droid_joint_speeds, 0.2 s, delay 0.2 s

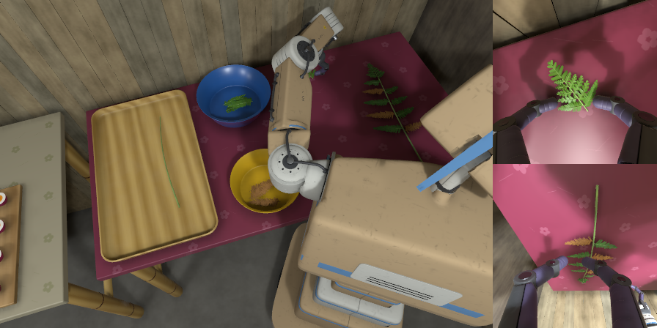R joints 136 16 -110 120 -57 5 76, 412 -84 131, 37 21 -91, -48 87 0, 20, tips 0 -19 146, 0 18 147. L joints 107 18 -127 45 -63 21 -127, 594 348 2, 21 7 -98, 35 -94 0, 47, tips 0 33 132, 0 -31 132. Torso joints 329. Base. Camera -303 225 949, 44 20 -88, 32 -94 -6

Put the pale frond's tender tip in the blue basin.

[0.00, 0.00, 0.00, 0.00, 0.00, 0.00, 0.00, 0.84, 0.000, 0.000, 0.000, 0.000, 0.000, 0.000, 0.01, 0.01, 0.00, 0.03, 0.01, -0.02, -0.01, 0.62, 0.000, 0.010, -0.009, 0.000, -0.033, 0.005, 0.000, 0.000, 0.000, 0.00]
